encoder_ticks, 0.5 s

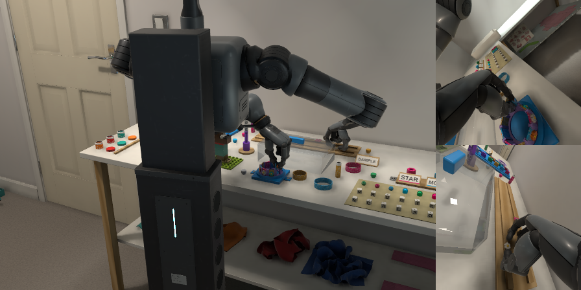R joints 13 64 -24 90 91 -52 -47, 541 -382 16, 0 1 -100, 64 76 1, 10, tips 18 28 107, 26 65 109, 6 44 75, -13 40 67. L joints 63 20 -95 115 45 -40 14, 257 -208 59, 2 -7 -100, 24 97 -6, 0, tips 16 -36 123, 24 -56 125, 6 -45 64, -14 -43 56. Torso joints 650. Base. Camera -1179 -463 725, 88 29 -38, 30 -95 -3
2192,2773,1777,3071,3086,1457,1511,10,18,28,107,26,65,109,6,44,75,-13,40,67,2764,2275,965,3361,2560,1588,2210,0,16,-36,123,24,-56,125,6,-45,64,-14,-43,56,650,0,0,2048

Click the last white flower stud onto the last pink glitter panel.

2192,2773,1777,3071,3086,1457,1511,8,18,30,107,26,63,109,6,44,75,-13,41,66,2763,2275,964,3360,2559,1589,2209,0,19,-47,120,23,-46,121,6,-45,64,-13,-43,57,650,0,0,2048
